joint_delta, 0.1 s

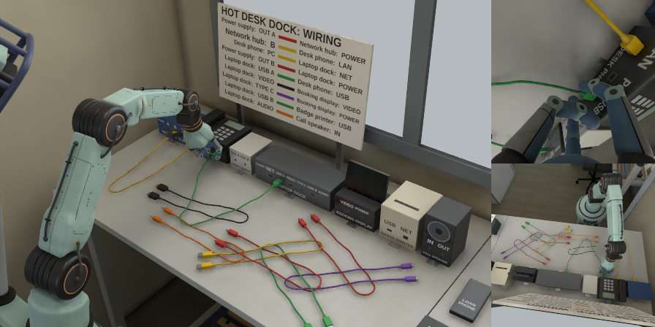R joints -11 18 84 -8 48 15, 602 91 41, 28 -1 -96, 96 0 28, 28, tips 0 29 102, 16 9 147, -17 9 147. Torso joints 41. Base. Camera -504 -1129 1179, 59 56 -58, 65 -75 -7

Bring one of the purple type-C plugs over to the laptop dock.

R500494502500503500501t500500499i500499500m500500500
